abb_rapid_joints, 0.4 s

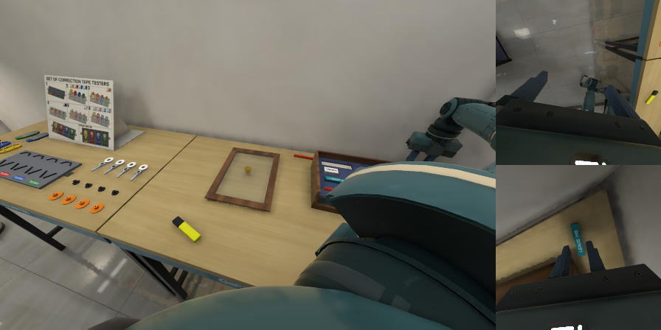R joints 80 109 -92 47 100 -84 3, 85 -804 51, 0 0 -100, -92 -40 0, 30. L joints 148 62 -129 82 112 -107 27, 425 445 287, 0 0 -100, 22 -98 0, 110. Torso joints 296. Base. Head -38 39. Camera 96 -53 435, 61 -48 -64, -62 -78 0
T_ROB_R: MoveAbsJ [80.2,109.3,-91.6,46.6,99.9,-84.3,3.3], vmax, fine, tool0;
T_ROB_R: g_MoveTo 29.8;
T_ROB_L: MoveAbsJ [147.8,62.2,-129.2,81.8,111.9,-107.5,26.5], vmax, fine, tool0;
T_ROB_L: g_MoveTo 110.0;
Set_torso [296.3];
Set_base [0.0,0.0,0.0];
Set_head [-38.3,39.5];

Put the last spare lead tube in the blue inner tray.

T_ROB_R: MoveAbsJ [81.5,109.2,-95.4,46.7,101.2,-82.2,3.3], vmax, fine, tool0;
Set_base [0.1,0.1,0.0];
Set_head [-38.4,39.5];
